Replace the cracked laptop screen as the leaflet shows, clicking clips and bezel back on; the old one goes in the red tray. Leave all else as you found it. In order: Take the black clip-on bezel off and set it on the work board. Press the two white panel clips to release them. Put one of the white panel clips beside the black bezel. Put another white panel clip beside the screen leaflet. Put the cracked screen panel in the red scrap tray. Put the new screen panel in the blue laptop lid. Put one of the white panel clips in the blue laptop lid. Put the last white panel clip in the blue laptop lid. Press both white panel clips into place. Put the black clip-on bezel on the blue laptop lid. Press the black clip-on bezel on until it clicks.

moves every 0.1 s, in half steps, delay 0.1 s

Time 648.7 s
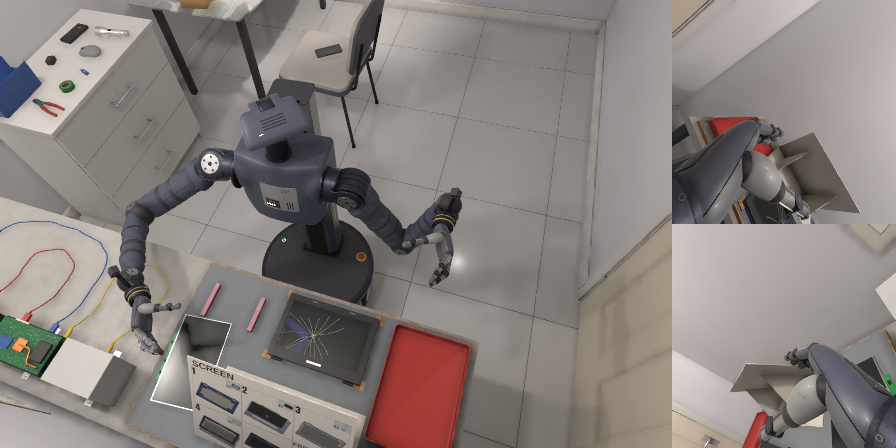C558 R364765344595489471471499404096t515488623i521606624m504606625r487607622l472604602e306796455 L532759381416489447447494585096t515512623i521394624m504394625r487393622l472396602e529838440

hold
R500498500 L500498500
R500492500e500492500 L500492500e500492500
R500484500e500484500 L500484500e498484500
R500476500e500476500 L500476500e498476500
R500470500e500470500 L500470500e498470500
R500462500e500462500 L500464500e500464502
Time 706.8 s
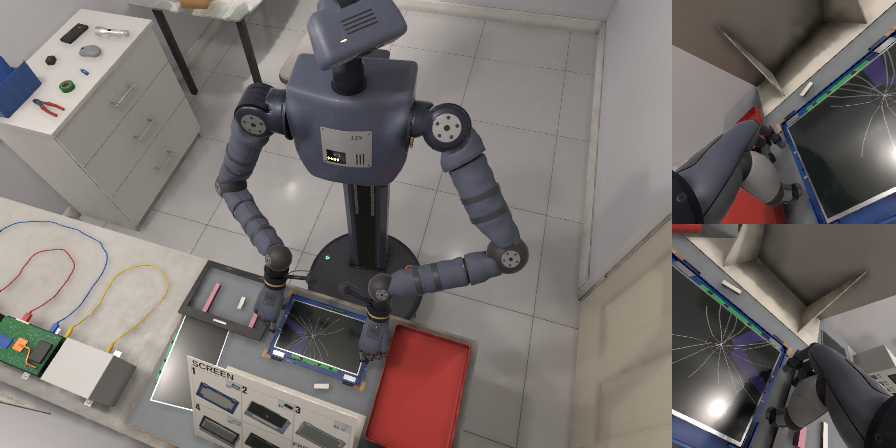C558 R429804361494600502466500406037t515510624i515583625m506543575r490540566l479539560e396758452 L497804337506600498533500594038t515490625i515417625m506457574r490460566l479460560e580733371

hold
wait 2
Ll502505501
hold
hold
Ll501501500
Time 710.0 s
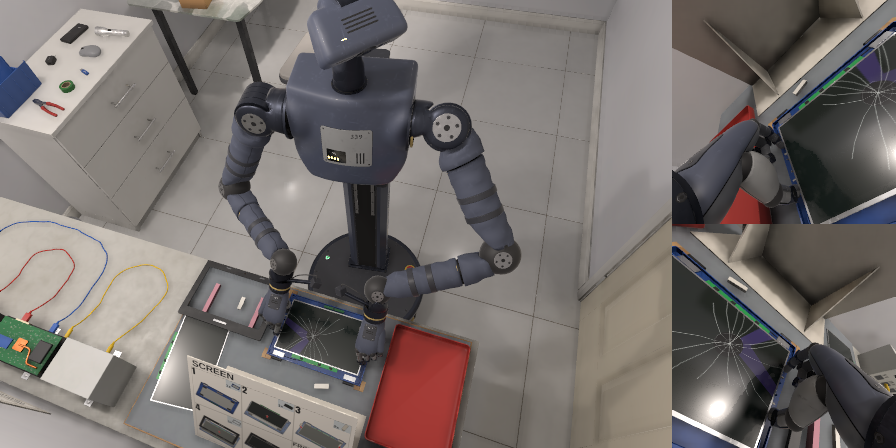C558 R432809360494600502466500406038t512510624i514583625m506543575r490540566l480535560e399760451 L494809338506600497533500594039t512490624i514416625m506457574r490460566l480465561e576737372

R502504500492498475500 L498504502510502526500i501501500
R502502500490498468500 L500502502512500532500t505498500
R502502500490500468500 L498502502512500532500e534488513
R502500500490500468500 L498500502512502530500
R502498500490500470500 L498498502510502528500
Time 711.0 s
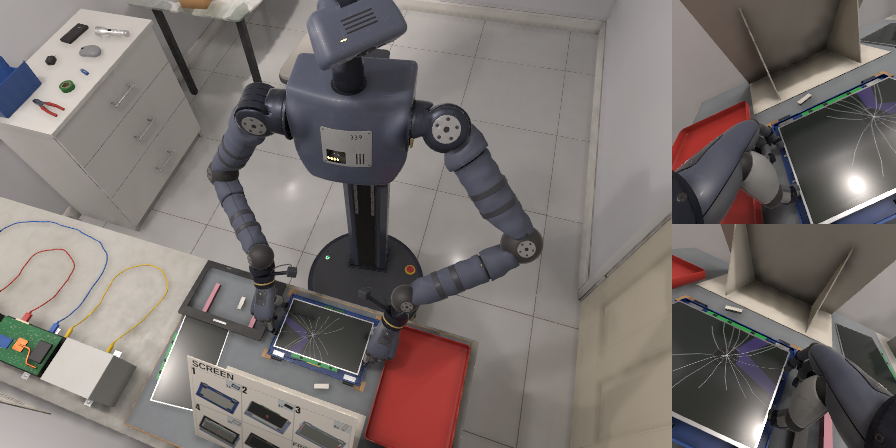C558 R431805360528595490466500406037t513510624i513583625m506543575r490540566l480535560e389753461 L495805338472595510533500594038t512490624i513417625m506457574r490460566l480465561e590731377

R506488499t504501501
hold
hold
hold
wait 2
R506496485498484500500 L502496527500484502500
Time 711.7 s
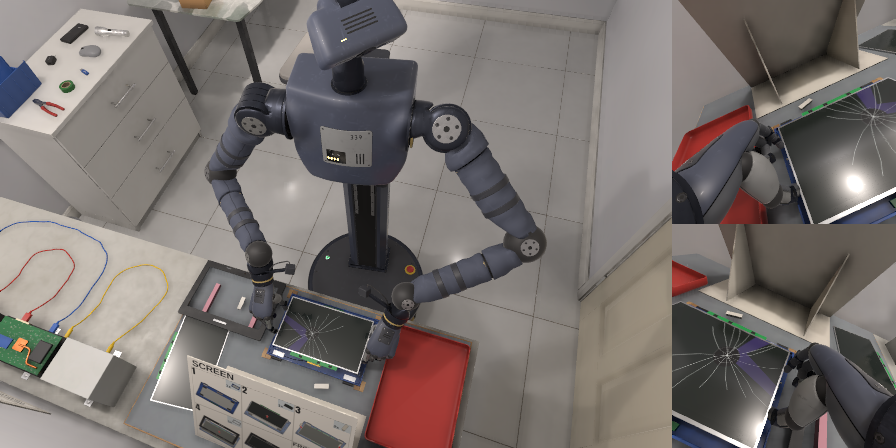C558 R432803360529595490466500406037t513511624i513583625m506543575r490540566l480535560e389753461 L495804338472595510533500594038t512490624i513417625m506457574r490460566l480465561e590731377

R506498471498468500500 L511496550500468502500
R509498467498462498500 L512496560500464502500
R513496467499462496500 L508496560500464502500e501534536
R515496468498462498500 L506496559498462502500e493534533
R519496466498460498500 L502496559498462502500
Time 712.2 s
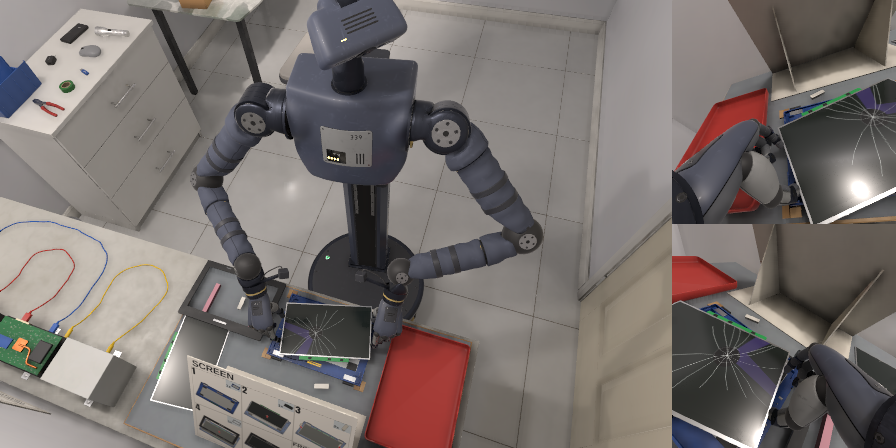C558 R433804353530595499498499400037t512511624i513583625m506543575r490540566l480535560e380746447 L499803351470596499501501600038t512490624i513416625m506457574r490460566l480465561e592739388

R521496467498460498500 L500496559500462502500
R525496469499462496500 L496496558500462500500
R529496470499462496500 L494496556498464500500
R531498470498462498500 L493498551498464502500
R529510478498470498500 L490508541498470502500e461536529
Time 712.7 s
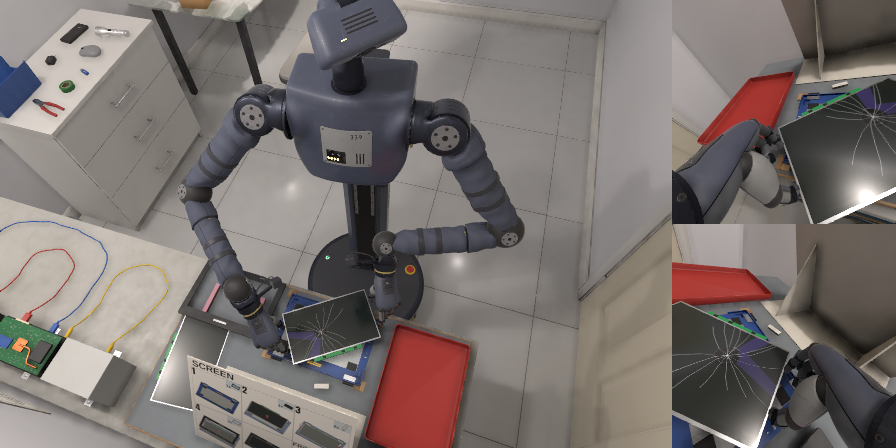C558 R437804344530595509534498406037t512511624i513583625m506543575r490540566l480535560e378741431 L500803366473595488466502594038t512490624i513416625m506457574r490460566l480465561e585751399

R524522485498478498500 L490518529498478500500
R517524494500488498500 L492522515
R512520500 L493520503
R510512503 L496510499
hold
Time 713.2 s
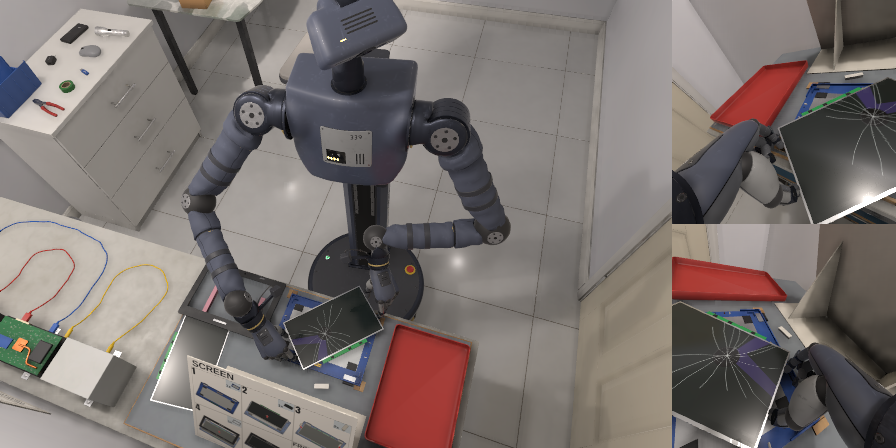C558 R439809342529595511542498409037t512511624i513583625m506543575r490540566l480535560e381742426 L500808370475596485457503590038t512490624i513416625m506457574r490460566l480465561e581755402

hold
hold
R500500500 L504498503
R494496499 L510492503
R492482501500502498500 L510478499500504500500
R491468509500508500500 L509468491500508500500
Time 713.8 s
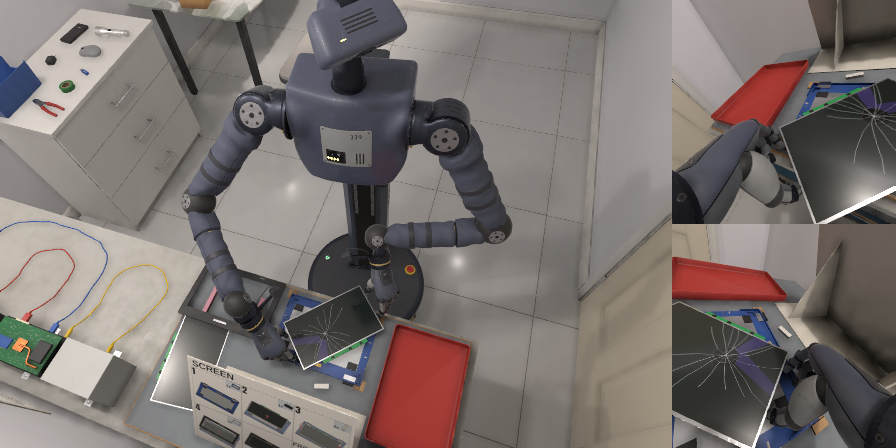C558 R438808341530595512542498410037t515511625i514582625m506543575r490540566l480535560e380741427 L501807371474595485458503591037t516489624i515417625m506457574r490460566l480465561e584753402

R492476525500520502500 L508476475502520500500
R494490540500532502500 L506492460502532498500e534460460
R498498544500536502500 L505498454503536496500
R502498543500536502500 L503498454503536496500
R504498543501538504500 L499498453500536498500
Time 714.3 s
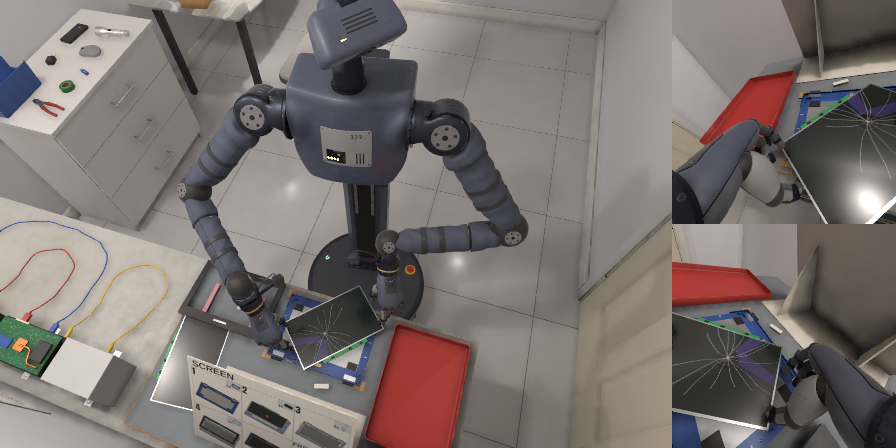C558 R437804350530595504519498402036t516511625i515582625m506543575r490540566l480535560e377743441 L503803362474596493481502598037t517489624i515417625m506457574r490460566l480465561e591744393

R506500543501538504500 L494498455500536498500
R510500540500538502500 L490500456500538498500
R513500538502536502500 L488498458500538498500e505464462
R515500538501536504500 L486498460500536498500e500466460
R519500535501538504500e551534542 L482500459500536498500
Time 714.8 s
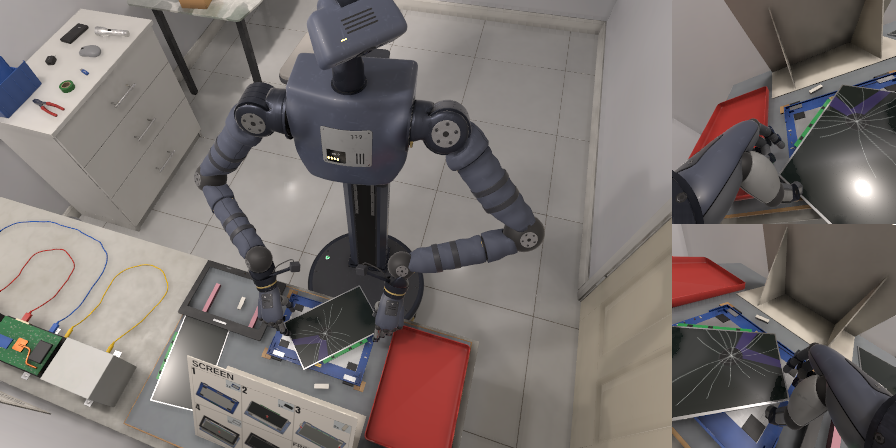C558 R439803361527596495484499401036t516511625i515582625m506543575r490540566l480535560e387752457 L500803350475597503517502599037t517489624i515417625m506457574r490460566l480465561e594735384

R521500533501538504500 L479498463500536498500
R524500532504536503500 L477498464500536498500
R526500530504536503500 L476500468501538496500
R526500528502536502500 L474498470501538496500
R529500524502536502500 L471498474500536498500
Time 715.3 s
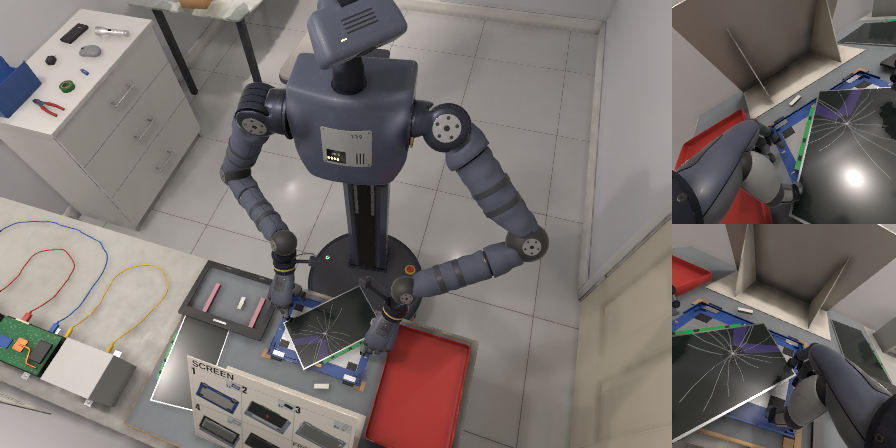C558 R445803369522597487450500413036t516511625i515582625m506543575r490540566l480535560e404761466 L494803341481598511550500587037t517489624i515417625m506457574r490460566l480465561e589727372

R531502523504538503500 L469498475498536498500
R532502519504538503500 L469498477498536498500
R532500517504536503500e571516498 L468498481498536498500
R534500515504536503500e549512481 L468500483498538498500e445446446
R533500511504536503500e548512475 L467500487498538498500
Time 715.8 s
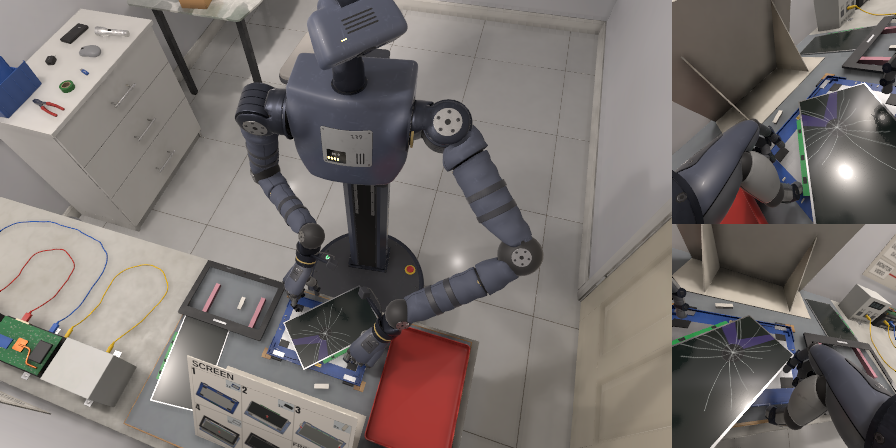C558 R453803375515597483423501436036t516511625i515582625m506543575r490540566l480535560e424766467 L486803335488598516577499564037t517489624i515417625m506457574r490460566l480465561e577716359

R529504506504534501500e557510482 L467502487498534498500
R525506506504530501500 L473506492498530498500e438460467
R518504505502518500500 L485502494498518498500e464482485
R508500501 Le490496497
hold
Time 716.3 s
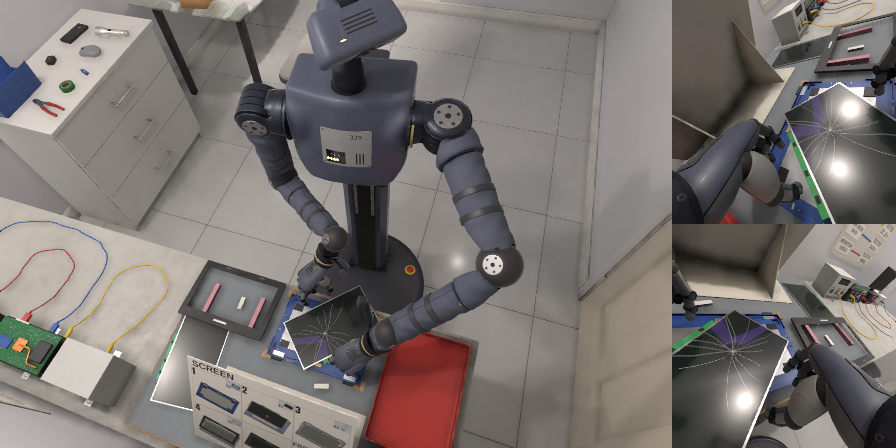C558 R459804376510598482409501458036t516511625i515582625m506543575r490540566l480535560e435767464 L480803332494598516590499543037t517489624i515417625m506457574r490460566l480465561e565707352

hold
hold
hold
hold
R496514497 L498512502
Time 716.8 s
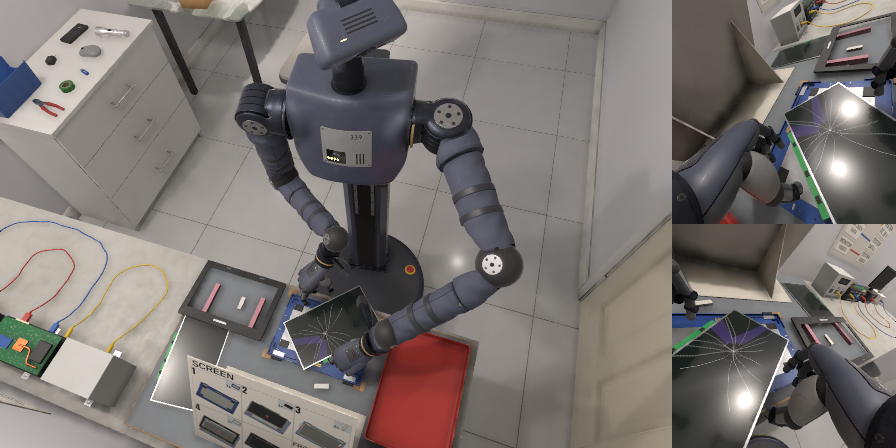C558 R459804376510598482410501457036t516511625i515582625m506543575r490540566l480535560e435767464 L480803332494598516590499543037t517489624i515417625m506457574r490460566l480465561e565707352

R494526497 L495524503
R496526497 L495526503502500500500
R500520498 L498522502
R503510496 L500512502e503518507
R503502494 L499504506e509516507
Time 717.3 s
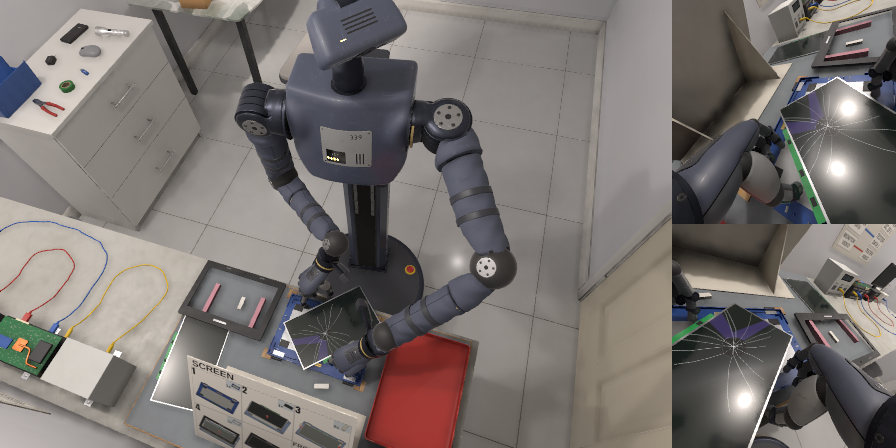C558 R459809375510598482410501457036t516511625i514582625m506543575r490540566l480535560e434767464 L479809333494598517590498543037t517489624i515417625m506457574r490460566l480465561e563712353

R505502491 L497500508
R506502487 L492500511
R504502488 L492500511
R503500492t504500500
R503498496491498495500 L497498506509500505500e505508505
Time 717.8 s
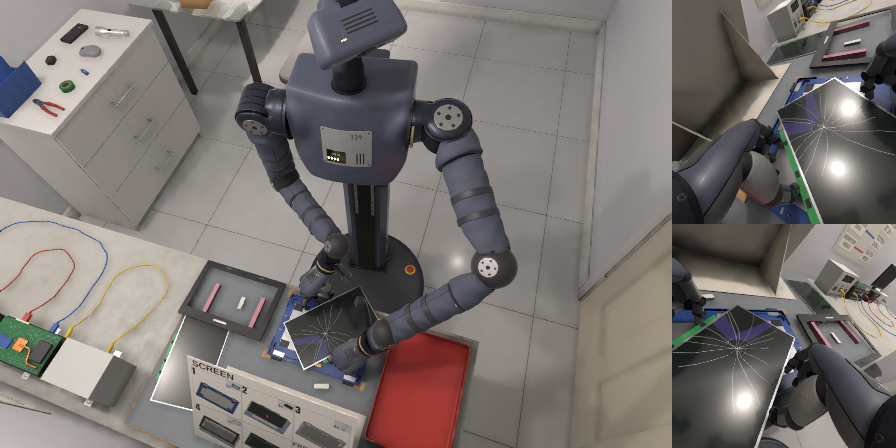C558 R459809374509598483410501457036t512511624i513582625m506543575r490540566l480535560e435768462 L478809334494598517590498543037t513489624i514417625m506457574r490460566l480465561e564713353

R503494496483498491500e470496512 L497494504517500509500
R502488498485500494500e465498501 L497490506515500506500
R501482496491500495500e475500494 L497486508509500505500
R501476494e489500492 L495478507
R503472494e499500494 L495474507
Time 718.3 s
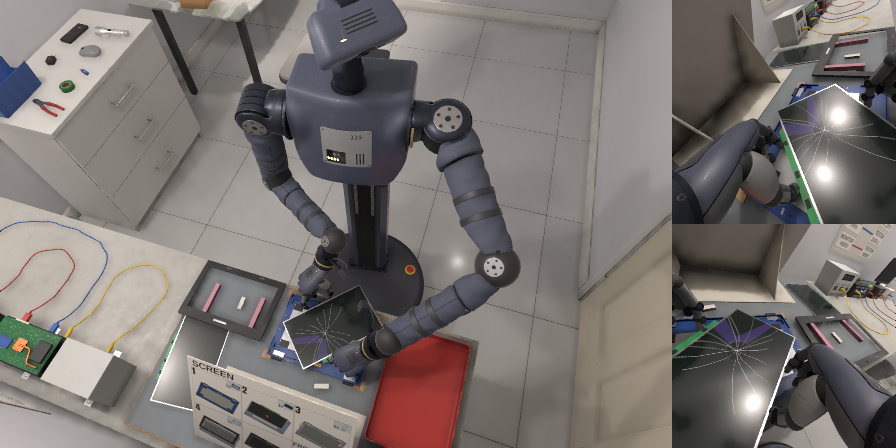C558 R459806374514596474410501457036t512512624i513582625m506543575r490540566l480535560e429767463 L478805334489596526590499544037t512489624i513417625m506457574r490460566l480465561e567715355

R505478497498500500500e503500494 L497482508
L497494508
R503496494
hold
hold
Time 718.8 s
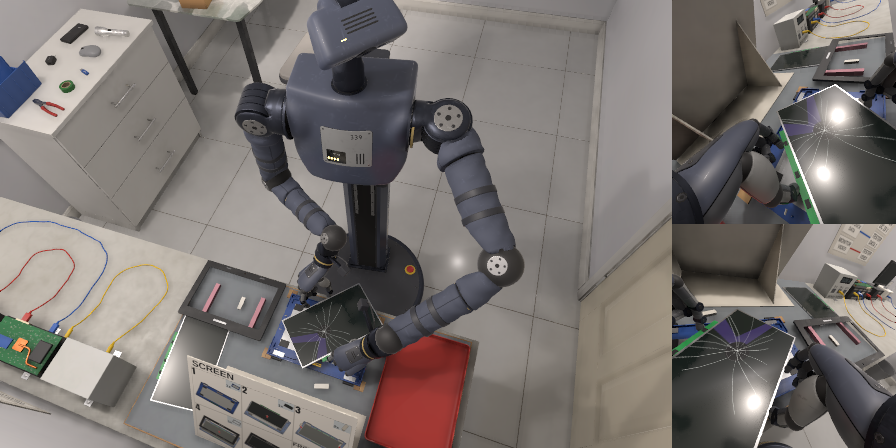C558 R459804374514596474410501457036t512512624i513583625m506543575r490540566l480535560e429767463 L478803334489596526590499544037t512489624i513417625m506457574r490460566l480465561e568713355

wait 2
R503494496
Re503510496 L497498508e502502498
Re503522494 Le505506497
Re505530493 Le507508495
Re505534493 Le507508495
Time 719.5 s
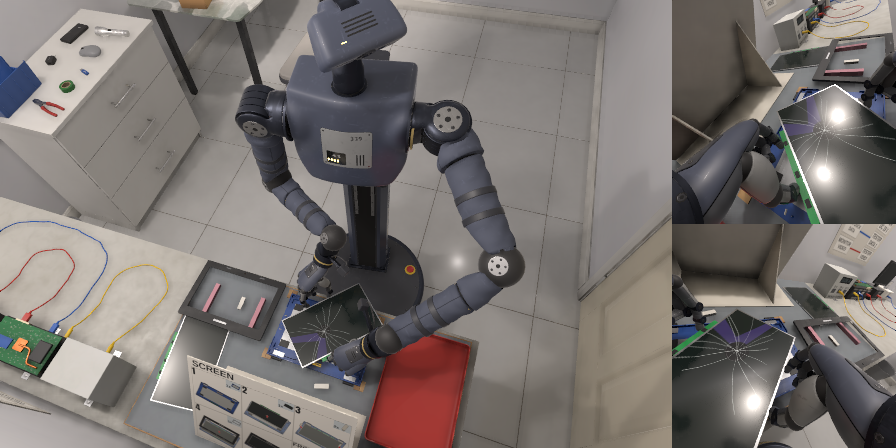C558 R459804374514596474410501457036t512512624i513583625m506543575r490540566l480535560e429771463 L478803334489596526590499544037t512489624i513417625m506457574r490460566l480465561e569714354

R503496494e505534491 Le507508495
Re505530491 L497500508e505508495
R503496494e505522493 Le503508496
Re505512495
hold
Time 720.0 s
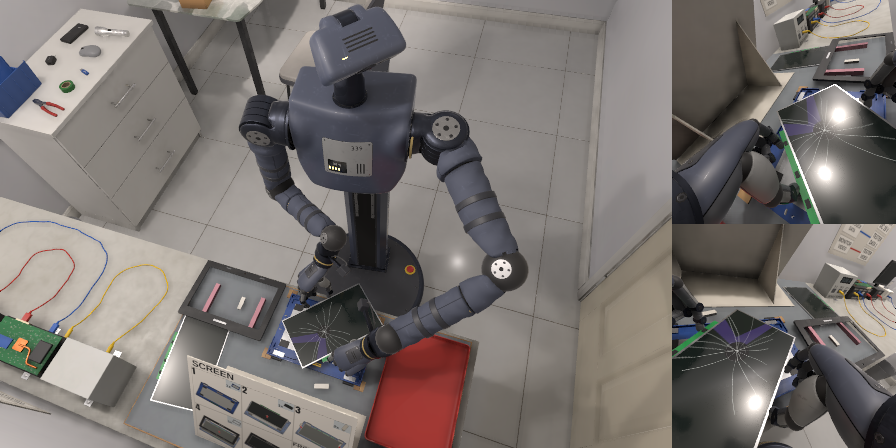C558 R459804374514596474410501457036t512512624i513583625m506543575r490540566l480535560e430778461 L478803334489596526590499544037t512489624i513417625m506457574r490460566l480465561e571716353

hold
hold
R505496493 L499498506500500500500
R522488475498490500500 L527492494502492500500
R539480453498480500500 L558486478502482500500
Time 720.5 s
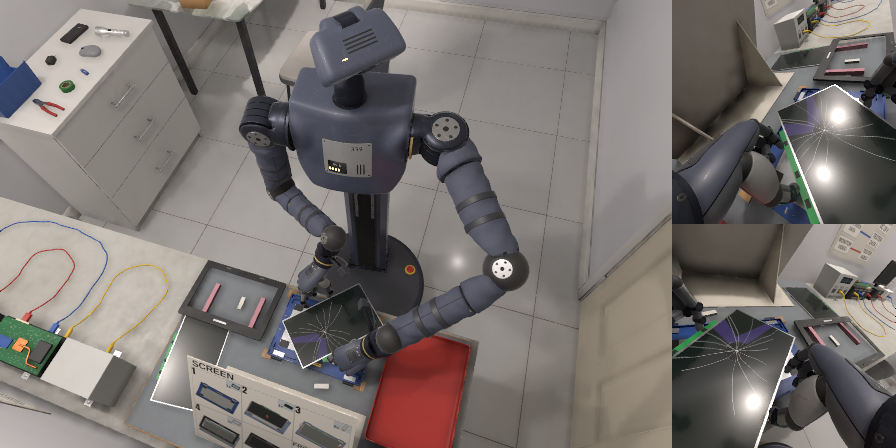C558 R461803372514596474411501454036t512512624i513583625m506543575r490540566l480535560e431778460 L481802333488596525589499546037t512489624i513417625m506457574r490460566l480465561e573715354

R554484437498476500500 L579488469502476500500
R560490432500472500500 L588496466502474502500
R561494430500470498500e516498430 L588500466502472502500e559486529
R561494428498472498500e517494428 L585500468502472500500e553484528
R561492428498472498500e520490430 L583498468502472500500e548488529
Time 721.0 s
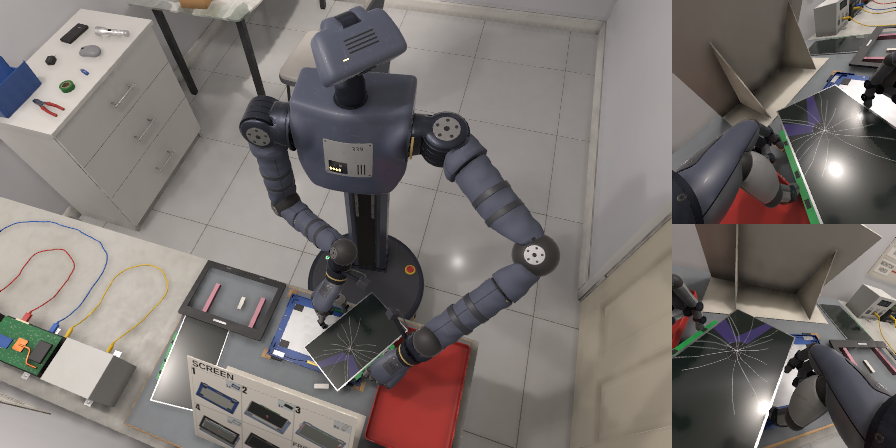C558 R475801355519596479425501434036t512512624i513583625m506543575r490540566l480535560e436778443 L505801322482596522575499567037t512489624i513417625m506457574r490460566l480465561e589711361

R563492428498470498500e509484421 L583498468502472502500e546490531
R567492427498470500500e490476402 L583498468502474502500e542492530
R567492425498470500500e480464388 L583500468502474500500
R565492425498472498500e482454386 L579498469502472500500
R565494427500472498500e490444389 L577498469502472502500
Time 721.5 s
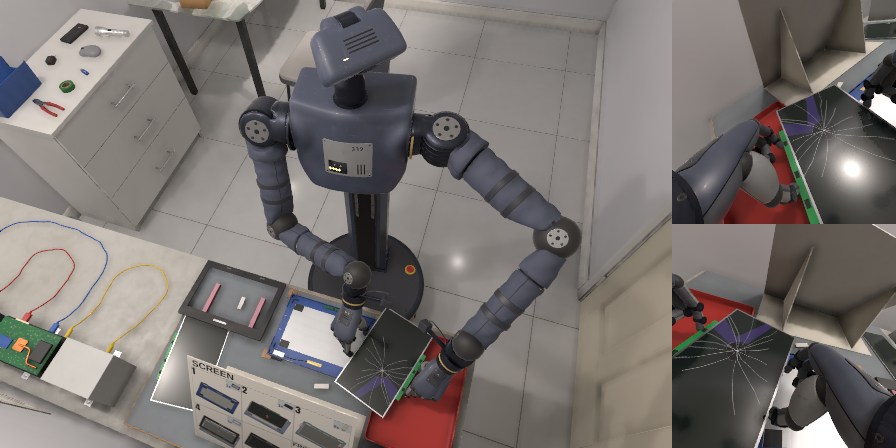C558 R492801336523596485445501417036t512512624i513583625m506543575r490540566l480535560e434770416 L528801312476596517554499584037t512489624i513417625m506457574r490460566l480465561e601709369

R569492427500470498500e499436393 L577498471500474502500
R569492427498470498500e510430402 L575500470500474502500
R561496438498476498500e515434421 L564504475500476502500
R549502453498482498500e519444440 L547508483500482500500
R528500474498488498500e513468467 L522506491
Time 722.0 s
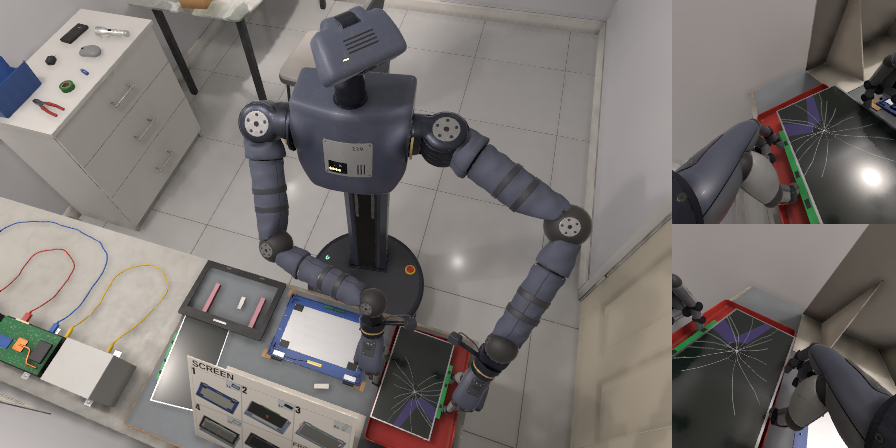C558 R507801319525596491465501406036t512512624i513582625m506543575r490540566l480535560e436753393 L548802304472595511534499594037t512489624i513417625m506457574r490460566l480465561e606709375

R513496492e506488489
L493498503500500502500
hold
hold
R508496499
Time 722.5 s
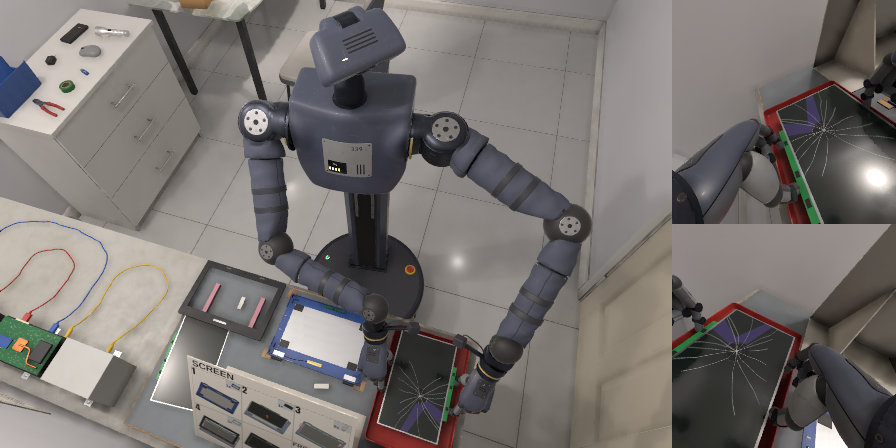C558 R507801318526596491466500406036t512512624i513582625m506543575r490540566l480535560e436752392 L549802304472595511533499594037t513489624i513417625m506457574r490460566l480465561e606709375

hold
hold
hold
R510508499502500502500e514490490 L494510501499500494500
R514522500503500508500e523480483 L494524501496502487500e483492479
R512526500503500508500e524482485 L492526501496502487500e488504486
